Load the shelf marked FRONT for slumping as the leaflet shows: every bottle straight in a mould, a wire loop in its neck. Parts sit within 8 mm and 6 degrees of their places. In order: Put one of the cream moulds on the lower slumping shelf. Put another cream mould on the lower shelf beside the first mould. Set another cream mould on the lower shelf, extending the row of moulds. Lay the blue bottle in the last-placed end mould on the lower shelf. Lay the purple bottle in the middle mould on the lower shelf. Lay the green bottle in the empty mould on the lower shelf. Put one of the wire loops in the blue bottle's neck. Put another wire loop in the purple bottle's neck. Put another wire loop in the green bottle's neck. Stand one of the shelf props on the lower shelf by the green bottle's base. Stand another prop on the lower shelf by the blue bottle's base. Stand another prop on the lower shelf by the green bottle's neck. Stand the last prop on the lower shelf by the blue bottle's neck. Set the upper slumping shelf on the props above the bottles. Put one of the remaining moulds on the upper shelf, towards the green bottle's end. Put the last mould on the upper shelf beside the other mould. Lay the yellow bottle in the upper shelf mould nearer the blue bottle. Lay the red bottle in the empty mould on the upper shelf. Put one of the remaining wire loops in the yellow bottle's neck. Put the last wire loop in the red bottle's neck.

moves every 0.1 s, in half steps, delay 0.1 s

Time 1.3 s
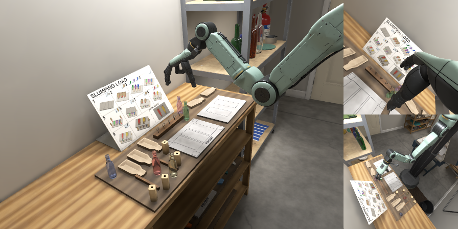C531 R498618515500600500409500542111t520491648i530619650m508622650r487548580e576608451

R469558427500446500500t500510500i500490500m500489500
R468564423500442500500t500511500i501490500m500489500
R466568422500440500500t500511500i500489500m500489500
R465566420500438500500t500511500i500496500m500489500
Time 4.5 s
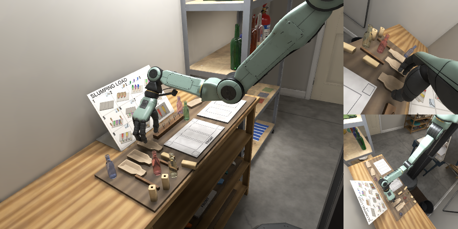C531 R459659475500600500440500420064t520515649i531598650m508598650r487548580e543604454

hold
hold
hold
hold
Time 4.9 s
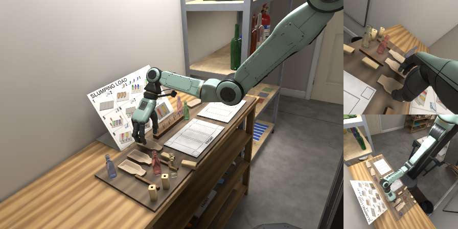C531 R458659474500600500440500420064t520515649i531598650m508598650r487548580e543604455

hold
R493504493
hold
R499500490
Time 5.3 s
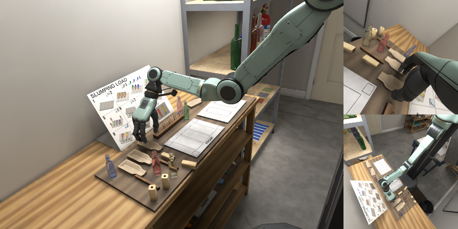C531 R458659476500600500440500420064t520515649i531598650m508598650r487548580e544604454

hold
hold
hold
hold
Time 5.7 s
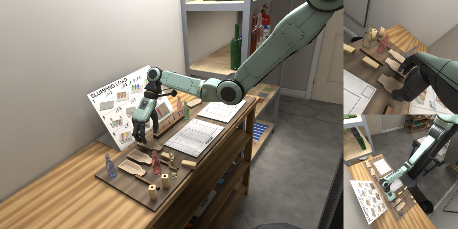C531 R458659475500600500440500420064t520515649i531598650m508598650r487548580e544604454

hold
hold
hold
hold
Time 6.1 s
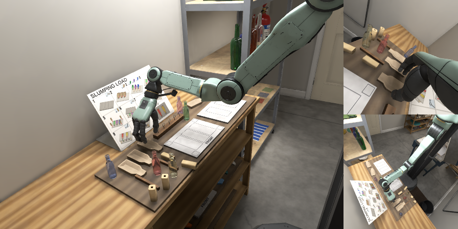C531 R458659475500600500440500420064t520515649i531598650m508598650r487548580e544604454

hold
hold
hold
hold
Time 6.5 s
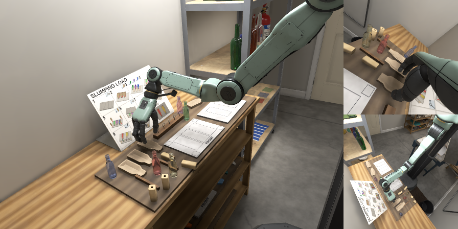C531 R458659475500600500440500420064t520515649i531598650m508598650r487548580e544604454

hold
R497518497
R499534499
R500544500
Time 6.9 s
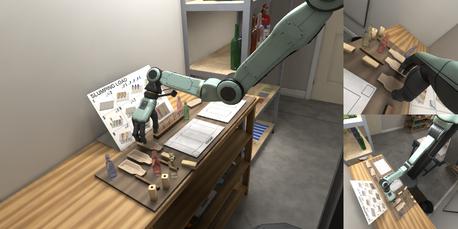C531 R458660475500600500440500420064t520515649i531598650m508598650r487548580e544604454

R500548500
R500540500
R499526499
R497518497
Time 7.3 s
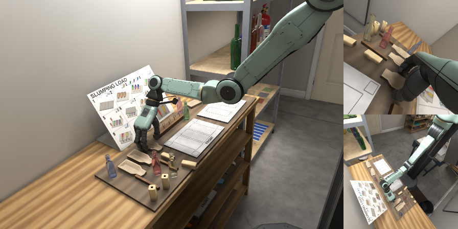C531 R459670475500600500440500420064t520515649i531598650m508598650r487548580e543603455

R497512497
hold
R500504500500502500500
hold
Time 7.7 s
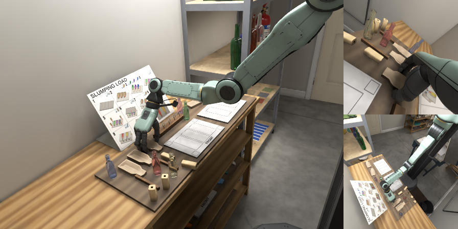C531 R458672475500600500440500420064t520515649i531598650m508598650r487548580e543603455

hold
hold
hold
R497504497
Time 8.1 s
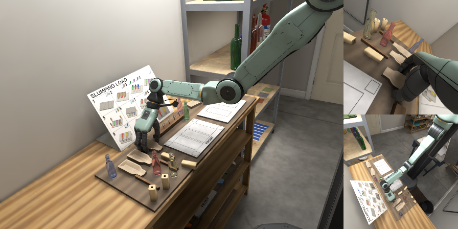C531 R459672475500600500440500420064t520515649i531598650m508598650r487548580e543604455

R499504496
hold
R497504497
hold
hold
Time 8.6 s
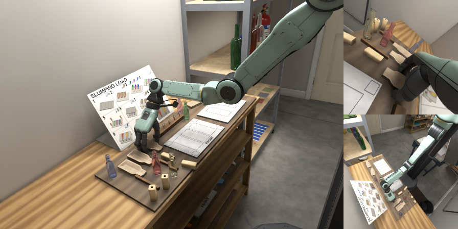C531 R458672475500600500440500420063t520515649i531598650m508597650r487548580e543604455

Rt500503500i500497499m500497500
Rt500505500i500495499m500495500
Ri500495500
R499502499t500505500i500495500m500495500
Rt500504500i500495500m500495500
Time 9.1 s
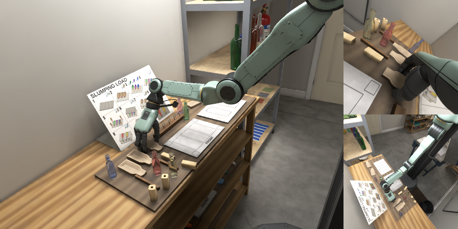C531 R458672475500600500440500420056t520518649i531594650m508593650r487548580e543604455

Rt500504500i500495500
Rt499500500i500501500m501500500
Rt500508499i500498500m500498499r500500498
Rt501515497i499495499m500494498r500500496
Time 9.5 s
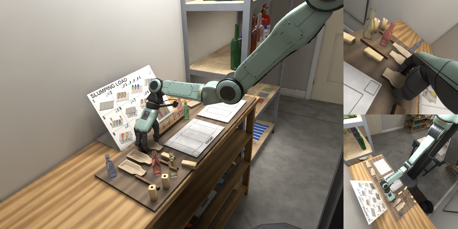C531 R458672475500600500440500420052t519519649i531591650m508591650r487548580e543604455

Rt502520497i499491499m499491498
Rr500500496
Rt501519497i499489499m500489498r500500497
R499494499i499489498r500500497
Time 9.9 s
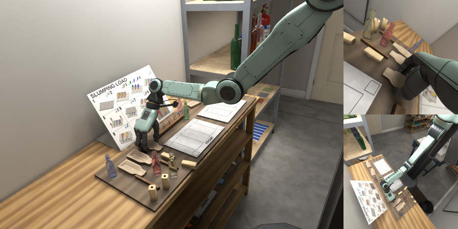C531 R458672475500600500440500420049t520522649i531590650m508590650r487548575e543604455

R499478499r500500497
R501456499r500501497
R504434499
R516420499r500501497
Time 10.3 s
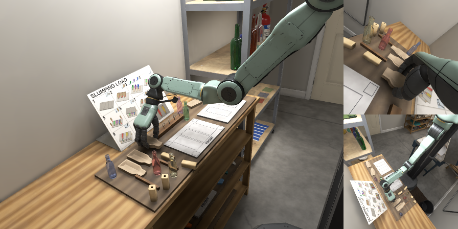C531 R459665475500600500440500420048t520522649i531589650m508589650r487549571e544604454

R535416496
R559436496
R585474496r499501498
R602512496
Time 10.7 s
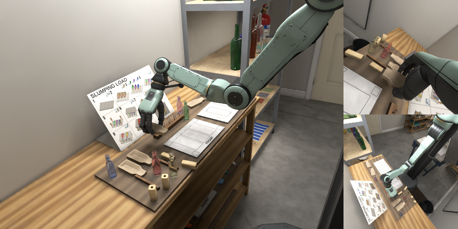C531 R469649475499600500440500420048t520522649i531589650m508589650r487549569e550608452

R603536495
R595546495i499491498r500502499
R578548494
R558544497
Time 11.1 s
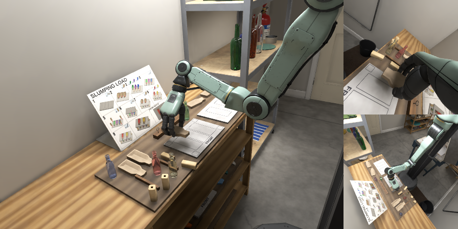C531 R491656475499600500440499420048t520522649i531589650m508589650r486551567e567617446

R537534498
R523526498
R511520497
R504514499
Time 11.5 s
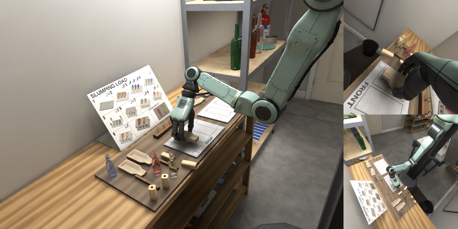C531 R499662475500600500440500420048t520522649i530589650m508590650r486552567e574620442

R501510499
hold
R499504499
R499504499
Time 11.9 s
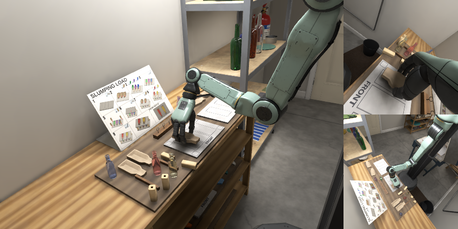C531 R500664475500600500440500420048t520522649i530589650m508590650r486552567e575621442

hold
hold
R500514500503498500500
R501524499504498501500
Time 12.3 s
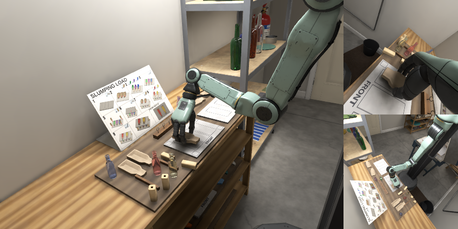C531 R500664475500600500440500420048t520522649i530589650m508590650r486552567e575621442

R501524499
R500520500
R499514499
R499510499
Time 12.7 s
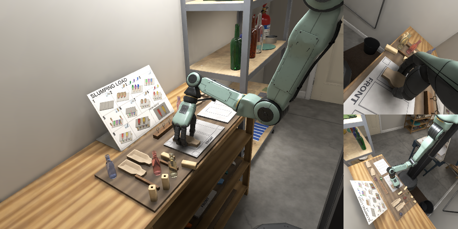C531 R500669475499600501440501420048t520522649i530589650m508590650r486552567e576621441

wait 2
Rt501515498i500493499m499493498
Rt500505500i500498500m500497500
Rt500499500i500501500m500501500
hold
Ri500501500m500501500
Rt500500499i500501500m500501500
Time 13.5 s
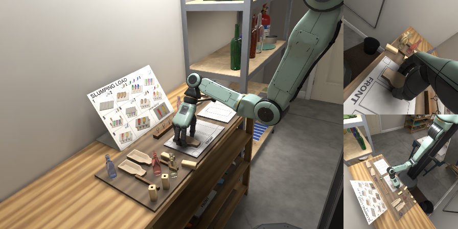C531 R500670475499600502440501420052t520519649i531591650m508591650r486552567e576621441

Rt500498500i500503500m500503500
Rt500493500i500508500m500508500r500498504
Rt500494500i500509500m500506500r500498506
Rt500497500i500506500r500499506
Ri500501500r500499507
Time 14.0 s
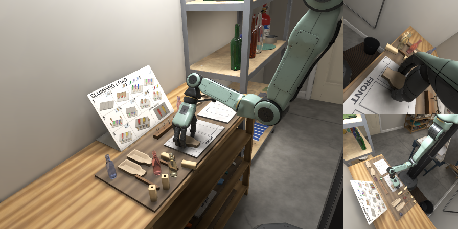C531 R500670475499600502440501420065t519514649i531599650m508598650r486550571e576621441

Ri500498500r500499506
Rr500498505
Rr500499503
hold
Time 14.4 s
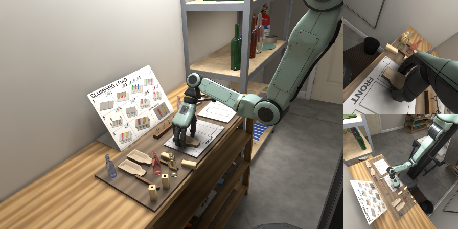C531 R500670475499600502440501420065t519514649i531598650m508598650r486548579e576621441

hold
R497492497e501488510
R497476497e501472510
R499464499e500460511
R499460499e500456511
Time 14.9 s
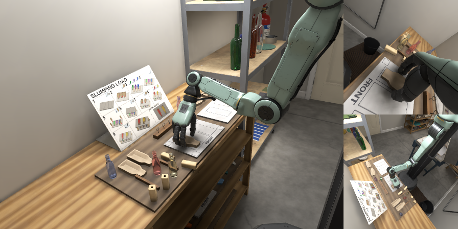C531 R500667475499600502440501420065t519514649i531598650m508598650r486548579e576618441

R499464499e501456510
R499476499e501466510
hold
hold
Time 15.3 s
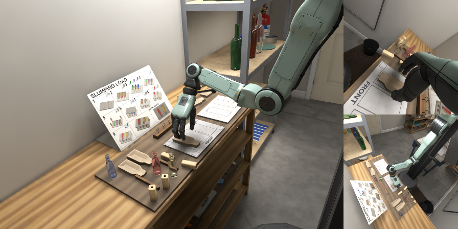C531 R500659475499600502440501420065t519514649i531598650m508598650r486548579e576610441

hold
hold
R499484501t500501500i500499500m500499500
R501464510500506500500t500504500i500496500m500495500
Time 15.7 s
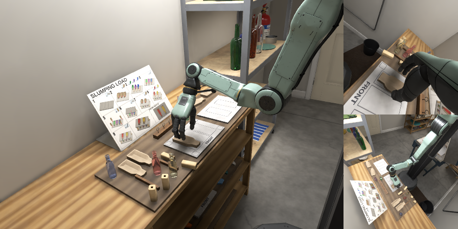C531 R501659475499600502440501420065t519514649i531598650m508598650r486548579e576610441

R506450533499518499500t500505500i500495500
R514444555499530499500t500505500i500495500m500495500
R522450584497542497500t500504500i500495500m500495500
R528462604496552496500t500504500i500495500
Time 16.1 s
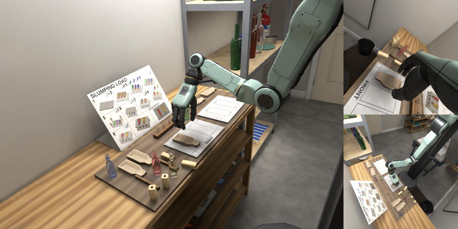C531 R502648483499600501430500428055t519518649i531593650m508593650r486548579e576609444

R529476614496558496500t500504500i500497500
R530486615497558497500m500498499
R532492617497560497500t500508499i500496500m500495499r500500498
R533496615497560497500t499500500i500501500m500499500r500500501
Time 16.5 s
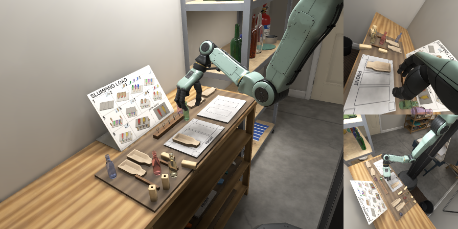C531 R509641508501600497407500463047t520523649i531589650m508589650r486548579e577607452

R533500615497560500500t500499500i500501500m500501500r500500501
R533504618497560500500i500502500
R533508618497560500500
R533512618497562500500
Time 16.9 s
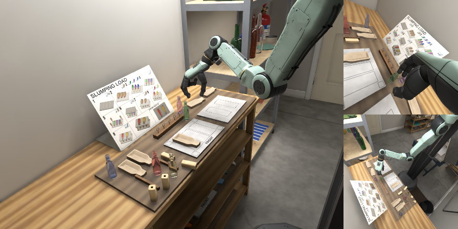C531 R516640534500600492400500509046t519524649i531589650m508588649r486548580e579604461

R533518615499560501500
R530522612499558501500
R530534607499556501500
R528544598501552501500
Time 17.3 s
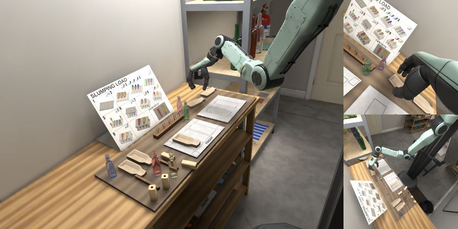C531 R523644561494599489415501553046t520523649i531589650m508589649r486548580e580600471

R520552573501540501500
R513554546503528500500
R507546521503516500500
R500534506503506500500
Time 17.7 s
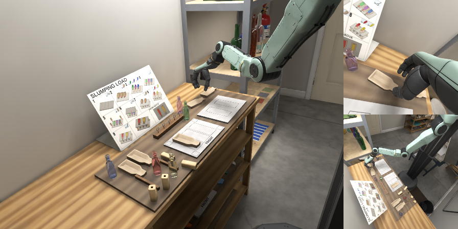C531 R528654578490599490435501576046t520523649i531589650m508589649r486548580e580595478

R497522500
R496512496
R497506494501500499500
hold
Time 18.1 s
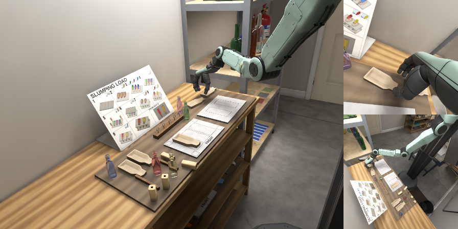C531 R528659580489599491438500578046t520523649i531589650m508589649r486548580e580595479

hold
hold
hold
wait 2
R499498496
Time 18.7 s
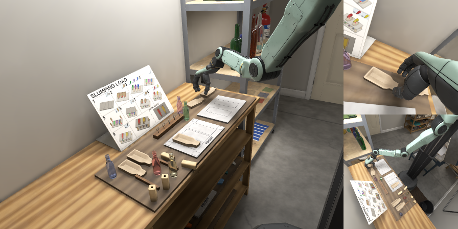C531 R528660580489599491438500578046t520523649i531589650m508589649r486548580e579595478

hold
hold
hold
R496516496
R496532496
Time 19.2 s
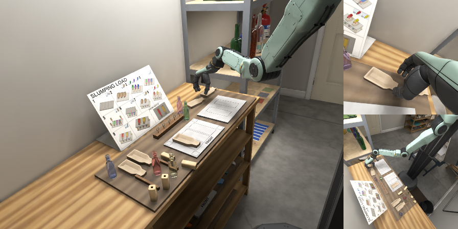C531 R528659580489599491438500578046t520523649i531589650m508589649r486548580e580595478

R499542496
R499544496
R499536493
R499524493
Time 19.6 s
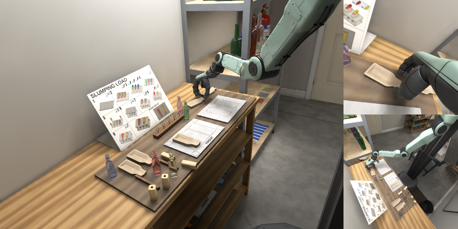C531 R528668580489599491438501578046t520523649i531589650m508589649r486548580e579594480

R499514493501500501500
R497508494
hold
R499500496
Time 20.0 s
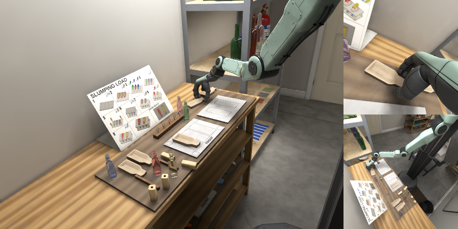C531 R528672579489599491438500578046t520523649i531589650m508589649r486548580e579594480

hold
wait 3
Rt500504500i500497500m500497500
Rt500506500i500495500m500496500
Rm500496500
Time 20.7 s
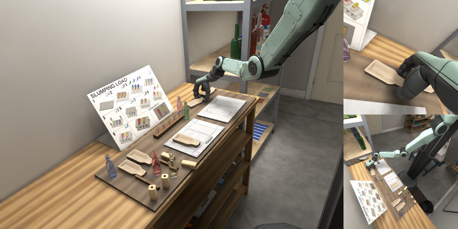C531 R528672579489599491438500578043t520525649i531588650m508587649r486548580e579594480

Rt500504500i500496500m500496500
Rt500504500i500496500m500496500
Rt500504500i500496500m500496500
Rt500499500i500501500m500496500
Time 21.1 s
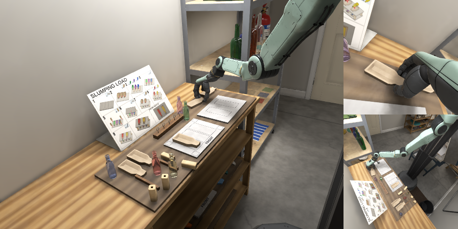C531 R528672579489599491438500578033t520530649i531583650m508582649r486548580e579594480

Ri500501500m500496501
Rt500507498i500496499m500498499r500500499
Rt501521495i499489498m500494497r500500497
Rt502524494i499489498m500493497r500500496
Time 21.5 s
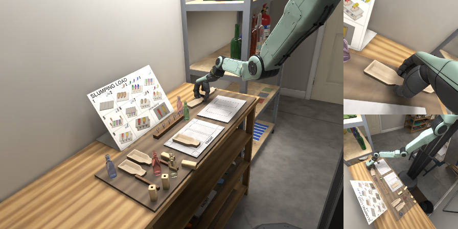C531 R528672579489599491438500578031t520531648i531582650m508580650r486548579e579594480

Rt502524493i499489497m499490496
Rt503524493i498488497m499488496r500500497
Rt503526492i498487496m499487495r500500497
R499490496i498486496r500500497
R499472496t503527491m499487495r500501497
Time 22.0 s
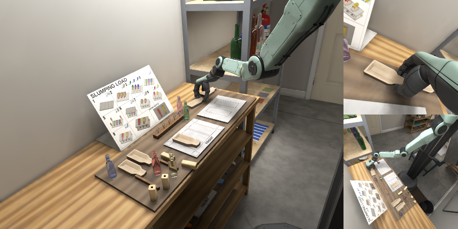C531 R528672579489599491438500578028t519533648i530580650m508580649r486549575e579594480

R497452491500502500500r500501497
R496438484500504500500r500501497
R496430479500506500500t503529490i499486496m499486495r500501497
R495438466499512499500t504532489i499484496m499484494r500501497
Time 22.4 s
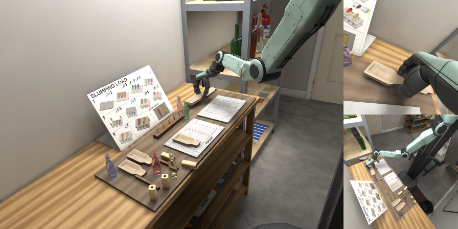C531 R528662578489599492439499579027t519534648i530580650m508580649r486550571e580597476

R494446453499516499500t504534487i499483495m499483493r500501498
R491450447499518501500r500501498
R490454440499522501500r500501499
R490462426499528499500
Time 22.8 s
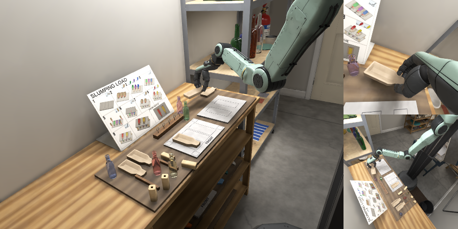C531 R527649569488599493449499586027t519534648i530580650m508580649r486551568e581603465

R488468415499532499500
R486474399497536500500
R484478385497542500500
R481486377500546500500
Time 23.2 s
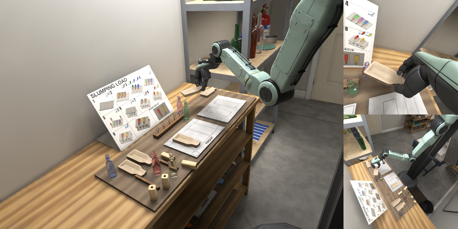C531 R526641551486599496471500596027t519534648i530580650m508580649r486552567e583609449

R483492375500546500500
R484498379497546500500
R484504385497544500500
R482512386496542499500
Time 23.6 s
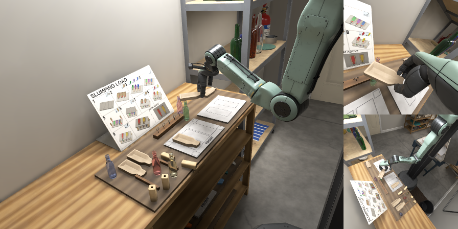C531 R523638525485599502507499600027t519534648i530580650m508580649r486552567e588613431

R481518388496542499500
R481530388497542500500
R482546386497542500500
R486560399497536500500
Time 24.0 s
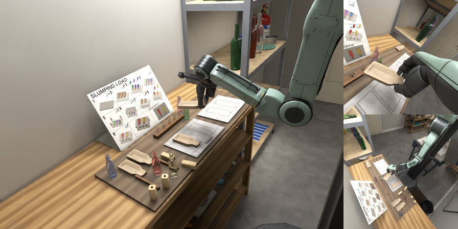C531 R521641501486599507539499592027t519534648i530580650m508580649r486552567e591613425

R487574423497528497500
R490574449496520499500
R495564472497510500500
R497548486497504500500
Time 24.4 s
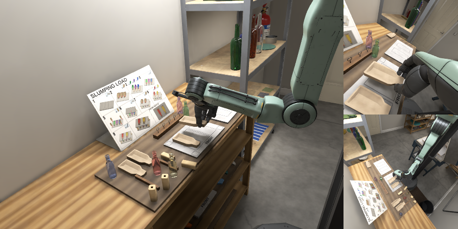C531 R519655484489599510559499581027t519534648i530580650m508580649r486552567e591614424

R499530493
R497518497
R497512497
R497508497
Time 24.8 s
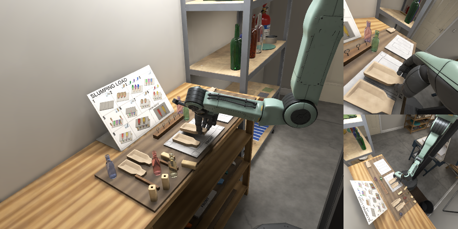C531 R519662482489599509560500580027t519534648i530580650m508580649r486552567e591614424

R497506497
hold
hold
hold
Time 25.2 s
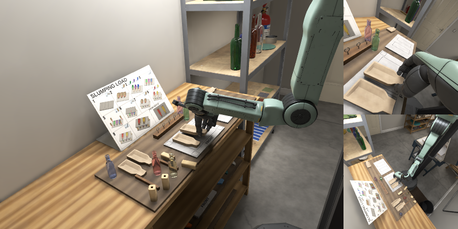C531 R519663482489599509560500580027t519534648i530580650m508580649r486552567e591614424

hold
R497504500
hold
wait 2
R500514494506504506500
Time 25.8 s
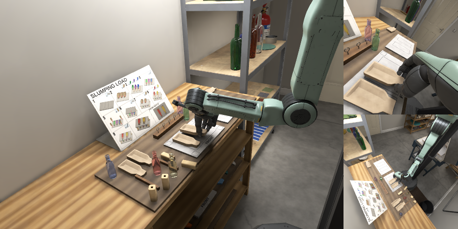C531 R519664482489599509560500580027t519534648i530580650m508580649r486552567e591614424

R500524492507506510500
R500524492505506509500
R500520494504504504500
R500516497
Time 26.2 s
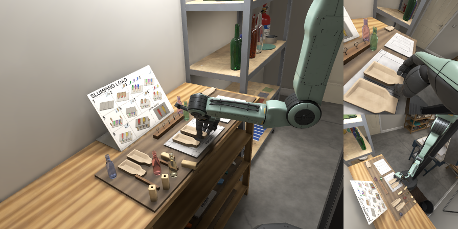C531 R519668481484598513563500577027t519534648i530580650m508580649r486552567e593614423

R499512499
hold
hold
R497504497t503526492i499487496m499487495
